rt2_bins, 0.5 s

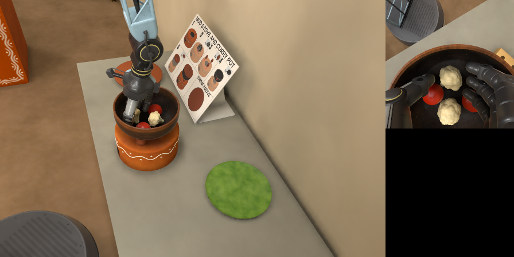R 517 -206 183, -7 16 -98, 91 41 0, 62, tips 0 -42 176, 30 39 178, 0 44 178, -30 39 178. Base. Camera -23 -756 923, 60 34 -73, 58 -81 9

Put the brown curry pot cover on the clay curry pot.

0 128 128 140 128 128 128 167 128 133 128 128 123 128 128 123 128 128 124 128 128 128 128
